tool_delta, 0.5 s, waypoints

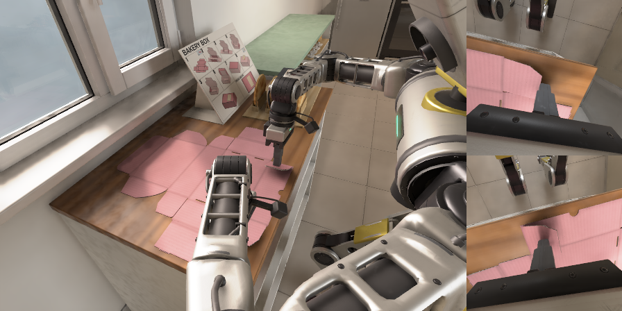R 102 486 571, -6 99 -14, -43 -15 -89, 0. L -18 505 321, 0 100 0, -44 0 -90, 0. Base. Camera 525, -3 63 78, 100 5 0

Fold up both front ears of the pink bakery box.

R500508527495499500500 L500491482 B500500500
